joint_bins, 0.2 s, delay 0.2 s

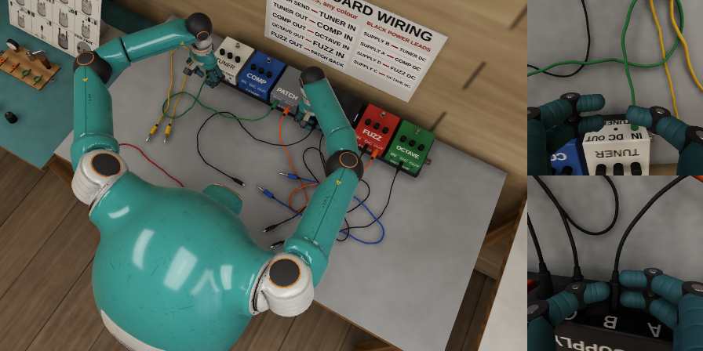R joints 93 21 -74 50 77 -90 -49, 589 -74 863, 1 -18 -98, -10 98 -18, 8, tips 0 -14 129, 12 12 130, -12 12 130. L joints 76 64 -54 88 -96 95 123, 525 293 935, 1 0 -100, 12 99 1, 20, tips 0 19 130, 12 -18 131, -12 -18 131. Torso joints 468. Base. Camera -135 -241 2087, 37 17 -91, 49 -87 4

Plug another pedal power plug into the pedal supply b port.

128 128 128 128 128 128 128 44 128 127 128 128 128 128 128 128 128 128 128 128 128 128 128 128 40 128 128 128 128 128 128 128 128 128 128 128 128 128
